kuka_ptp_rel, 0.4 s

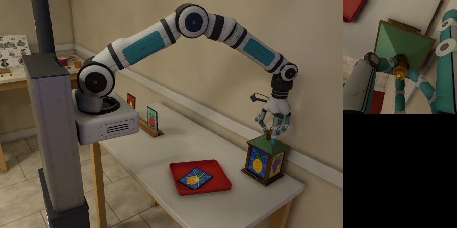R joints 21 52 68 0 60 8, 693 -235 1076, 0 0 -100, 88 -48 0, 25, tips 0 -21 146, 99 -32 140, 13 16 146, -12 17 146, -101 -33 139. Torso joints 845. Base. Camera -176 -884 1591, 47 78 -42, 87 -50 4

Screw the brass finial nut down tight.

PTP_REL {A1 -0.01, A2 -0.27, A3 0.51, A4 0.00, A5 -0.50, A6 -45.26}
GRIP(29.3)
SET_thumb({thumb_x 0.0, thumb_y -1.3, thumb_z 0.5})
SET_index({index_x 6.7, index_y -1.7, index_z -5.7})
SET_middle({middle_x 0.2, middle_y 1.8, middle_z 0.1})
SET_ring({ring_x -0.9, ring_y 1.0, ring_z 0.0})
SET_little({little_x -5.6, little_y -1.4, little_z -5.1})
